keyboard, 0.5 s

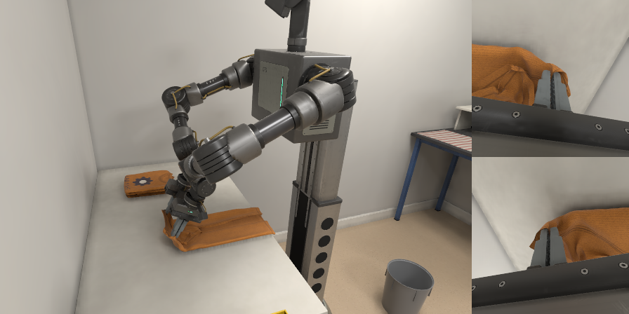R -247 655 990, -46 87 -17, 82 49 29, 2. L -196 654 847, -46 87 -16, -82 -49 -29, 3. Base. Camera 730, 1 39 92, 100 -2 0

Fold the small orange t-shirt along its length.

R> d24 w9 k3 j9 z2 L> d24 f1 w8 k3 j9 x3
